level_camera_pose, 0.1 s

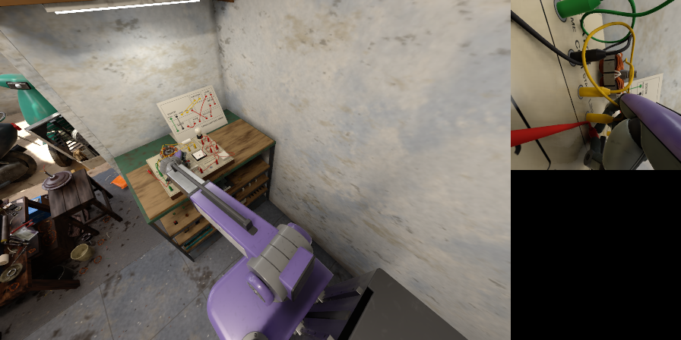R -411 763 717, 47 73 50, -69 -5 72, 0, tips 17 37 104, 20 57 103, 7 32 70, -8 29 64, -17 31 56. Base. Head -42 50. Camera 1673, 0 76 65, 100 0 0
R397691429547573550431495572000t500500500i500500500m500500500r500500500l500500500 B500500500 E500500

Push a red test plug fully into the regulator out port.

R398691429547573550431495572000t500499500r500499499l501500501
